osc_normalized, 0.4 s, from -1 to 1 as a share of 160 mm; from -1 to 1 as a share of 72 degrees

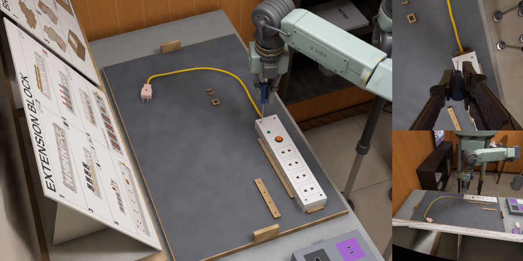R 570 0 158, -2 -6 -100, -97 26 0, 14. Base. Camera 972 861 1124, -17 -63 -76, -96 28 -2

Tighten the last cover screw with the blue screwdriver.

[0.012, -0.003, 0.000, 0.001, 0.000, 0.684, 0.91, 0.000, 0.000, 0.000]
